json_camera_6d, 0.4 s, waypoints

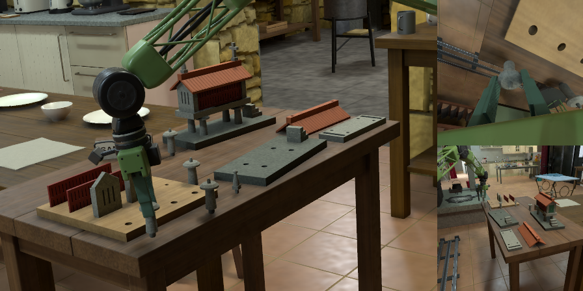R -131 128 1407, 22 94 27, 0 -28 96, 38. Base. Camera 548, -8 -96 -28
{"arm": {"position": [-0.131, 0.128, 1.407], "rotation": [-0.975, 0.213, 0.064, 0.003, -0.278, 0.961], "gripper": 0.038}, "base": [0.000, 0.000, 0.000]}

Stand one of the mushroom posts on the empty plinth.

{"arm": {"position": [-0.116, 0.053, 1.419], "rotation": [-0.976, 0.209, 0.063, 0.002, -0.280, 0.960], "gripper": 0.029}, "base": [0.000, 0.000, 0.000]}
